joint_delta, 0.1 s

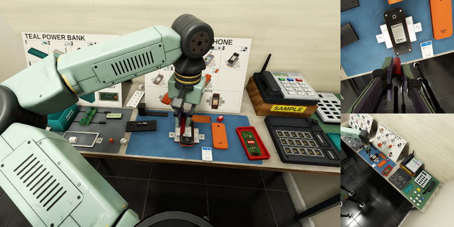R joints -64 106 67 124 64 99 132, 582 -14 946, 0 0 -100, -29 -96 0, 13. Torso joints 588. Base. Head 4 45. Camera 237 5 1319, 70 5 -71, 6 -100 0

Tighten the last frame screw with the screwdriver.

R495513503498491490438487 B500500500
